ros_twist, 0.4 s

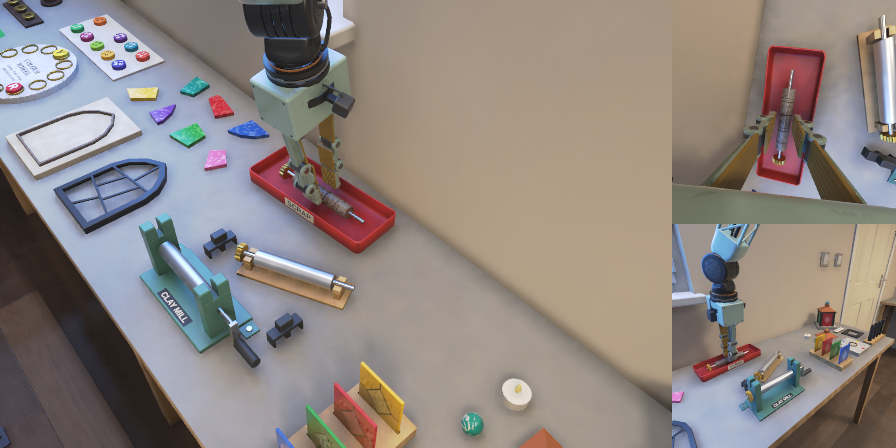R 847 480 48, 16 1 -99, -98 -11 -16, 34. Camera 390 -100 702, 45 53 -72, 76 -65 0

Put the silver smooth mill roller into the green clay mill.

twist: {linear: {x: -0.100, y: -0.075, z: 0.086}, angular: {x: -0.01, y: 0.11, z: 0.25}}
gripper: {position: 0.045}
